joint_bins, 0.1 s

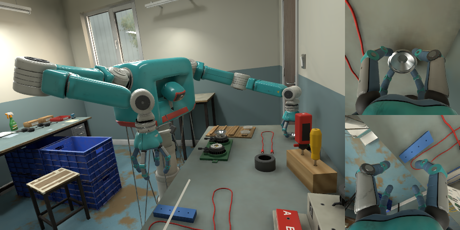R joints 53 98 -69 132 -94 70 -62, 306 -404 152, -1 -2 -100, 35 -94 1, 71, tips 0 -42 123, 42 0 123, 0 42 123, -42 0 123. L joints 58 41 -57 50 -108 78 79, 573 364 28, 0 0 -100, 48 88 0, 56, tips 0 35 123, 35 0 123, 0 -35 123, -35 0 123. Torso joints 513. Base. Camera 748 -824 453, -61 76 -23, 79 59 -13

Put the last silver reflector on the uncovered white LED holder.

128 128 128 128 128 128 128 143 128 128 128 128 128 128 128 128 128 128 128 128 129 131 128 133 129 131 130 83 128 128 127 128 128 128 128 128 128 128 128 128 128 128 128 128
